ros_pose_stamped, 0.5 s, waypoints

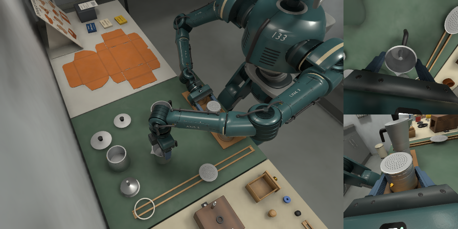R 284 2 821, -11 93 -34, 99 12 0, 73. L 583 78 879, 0 0 -100, 1 100 0, 79. Base. Camera 750 447 1674, -28 -50 -82, -87 49 0
right_pose: {position: {x: 0.2838, y: 0.0017, z: 0.8206}, orientation: {x: -0.543, y: -0.614, z: -0.382, w: 0.428}}
right_gripper: {position: 0.0735}
left_pose: {position: {x: 0.5826, y: 0.0777, z: 0.8785}, orientation: {x: 0.004, y: 1.000, z: 0.001, w: 0.002}}
left_gripper: {position: 0.0792}
base: {forward: 0.0000, left: 0.0000, turn_left: 0.000}

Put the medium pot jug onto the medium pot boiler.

right_pose: {position: {x: 0.2836, y: 0.0017, z: 0.8206}, orientation: {x: -0.543, y: -0.614, z: -0.382, w: 0.427}}
right_gripper: {position: 0.0636}
left_pose: {position: {x: 0.4372, y: 0.0430, z: 0.9439}, orientation: {x: -0.078, y: 0.997, z: 0.000, w: -0.002}}
left_gripper: {position: 0.0694}
base: {forward: 0.0000, left: 0.0001, turn_left: 0.000}
